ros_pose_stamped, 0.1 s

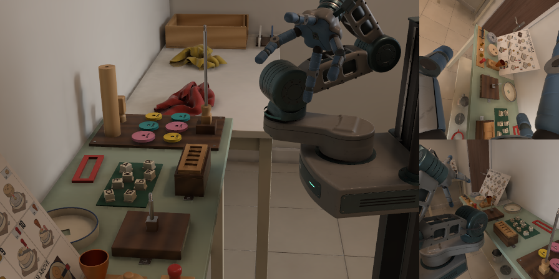R 246 139 1216, 60 61 -51, 73 -68 4, 152, tips 0 -85 158, 124 0 138, 0 86 158, -124 0 138. Camera 588 1283 1577, -12 -90 -41, -99 14 -1
pose: {position: {x: 0.2461, y: 0.1389, z: 1.2160}, orientation: {x: -0.793, y: -0.355, z: -0.461, w: 0.179}}
gripper: {position: 0.1524}
thumb: {thumb_x: 0.0000, thumb_y: -0.0853, thumb_z: 0.1581}
index: {index_x: 0.1237, index_y: 0.0000, index_z: 0.1384}
middle: {middle_x: 0.0000, middle_y: 0.0861, middle_z: 0.1582}
ring: {ring_x: -0.1237, ring_y: 0.0000, ring_z: 0.1384}

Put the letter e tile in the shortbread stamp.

pose: {position: {x: 0.2779, y: 0.1140, z: 1.1964}, orientation: {x: -0.816, y: -0.347, z: -0.432, w: 0.162}}
gripper: {position: 0.1348}
thumb: {thumb_x: 0.0000, thumb_y: -0.0749, thumb_z: 0.1569}
index: {index_x: 0.1238, index_y: 0.0000, index_z: 0.1387}
middle: {middle_x: 0.0000, middle_y: 0.0760, middle_z: 0.1571}
ring: {ring_x: -0.1238, ring_y: 0.0000, ring_z: 0.1387}
